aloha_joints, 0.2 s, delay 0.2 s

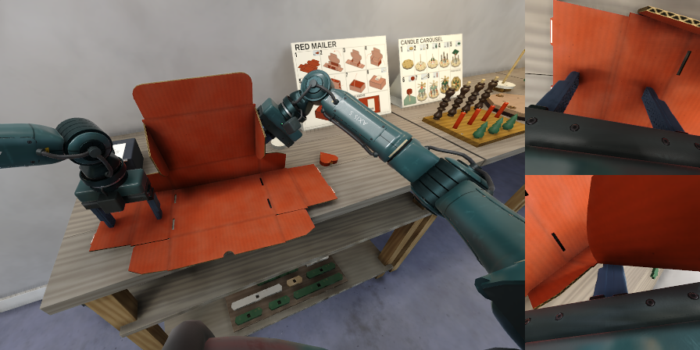R joints 65 36 -48 79 -84 78 -137, 574 -127 99, 16 69 -70, 11 70 71, 0. L joints 109 33 -121 95 -79 66 -126, 501 162 15, 9 0 -100, -5 -100 0, 90. Torso joints 271. Base. Camera 108 -24 409, 74 -21 -64, -28 -96 0
[1.907, 0.576, -2.119, 1.667, -1.384, 1.144, -2.196, 0.81, 1.132, 0.634, -0.841, 1.383, -1.472, 1.354, -2.386, 0.00, 0.271, 0.000, 0.000, 0.000]

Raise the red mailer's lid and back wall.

[1.876, 0.570, -2.136, 1.662, -1.408, 1.109, -2.189, 0.81, 1.035, 0.719, -0.861, 1.587, -1.446, 1.384, -2.394, 0.00, 0.270, 0.000, 0.000, 0.000]
